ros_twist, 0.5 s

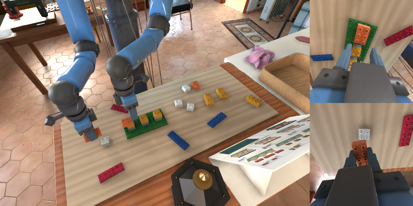R 438 -334 890, 0 0 -100, 100 8 0, 30. L 425 -162 907, 1 0 -100, -100 -4 -1, 48. Base. Camera 857 -210 1432, -62 22 -75, 41 91 -7

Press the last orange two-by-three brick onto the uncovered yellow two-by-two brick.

right_twist: {linear: {x: -0.004, y: 0.285, z: 0.038}, angular: {x: 0.01, y: 0.01, z: -0.19}}
right_gripper: {position: 0.020}
left_twist: {linear: {x: -0.060, y: 0.271, z: -0.010}, angular: {x: 0.00, y: 0.01, z: 0.97}}
left_gripper: {position: 0.040}
cmd_vel: {linear: {x: 0.000, y: 0.000}, angular: {z: 0.000}}
